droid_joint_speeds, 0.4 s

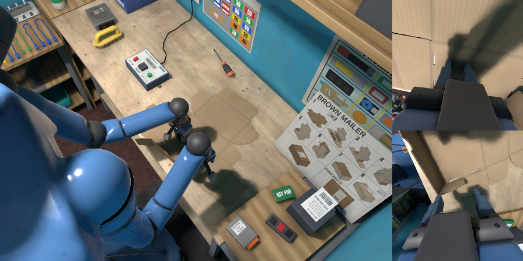R joints -6 -2 121 1 -111 -71, 424 -177 115, 13 3 -99, 97 -22 12, 70. L joints -26 19 75 0 -94 24, 503 5 15, 0 0 -100, -5 -100 0, 30. Torso joints 818. Base. Camera 55 -467 1188, 38 33 -87, 66 -75 0

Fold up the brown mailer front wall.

[0.30, 0.23, -0.27, 0.09, 0.00, 0.87, 0.25, 0.00, 0.00, 0.01, 0.00, 0.00, 0.00, 0.68, 0.000, 0.000, 0.000, 0.000]
